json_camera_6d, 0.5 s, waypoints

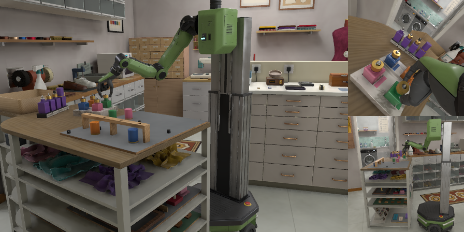R -395 -120 1711, 1 97 23, -99 -2 12, 20, tips 10 23 124, 20 69 125, 7 45 66, -10 42 59. Base. Camera 1260, -2 -97 -24
{"arm": {"position": [-0.395, -0.120, 1.711], "rotation": [-0.125, 0.225, -0.966, -0.992, -0.015, 0.124], "gripper": 0.020, "thumb": [0.010, 0.023, 0.124], "index": [0.020, 0.069, 0.125], "middle": [0.007, 0.045, 0.066], "ring": [-0.010, 0.042, 0.059]}, "base": [0.000, 0.000, 0.000]}

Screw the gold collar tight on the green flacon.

{"arm": {"position": [-0.395, -0.120, 1.711], "rotation": [-0.124, 0.223, -0.967, -0.992, -0.014, 0.124], "gripper": 0.000, "thumb": [0.007, 0.043, 0.123], "index": [0.024, 0.049, 0.123], "middle": [0.007, 0.045, 0.069], "ring": [-0.010, 0.041, 0.061]}, "base": [0.000, 0.000, 0.000]}
